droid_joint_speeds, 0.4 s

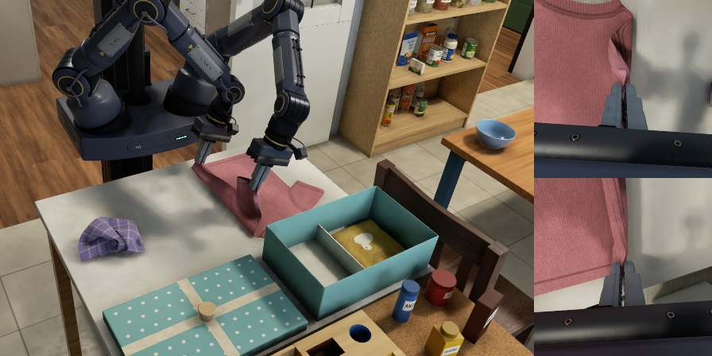R joints -51 57 -1 98 -29 63 71, 327 51 43, 1 -39 -92, 3 -92 39, 3. L joints 3 47 14 79 -10 55 14, 561 89 100, 1 -38 -92, 3 -92 38, 3. Torso joints 463. Base. Camera 1499 -562 945, -66 48 -58, 53 84 10

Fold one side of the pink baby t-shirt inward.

[-0.13, 0.28, -0.03, -0.32, 0.02, 0.37, 0.03, 1.00, 0.49, 0.05, 0.19, 0.06, 0.23, -0.09, -0.49, 0.97, 0.000, 0.000, 0.000, 0.000]
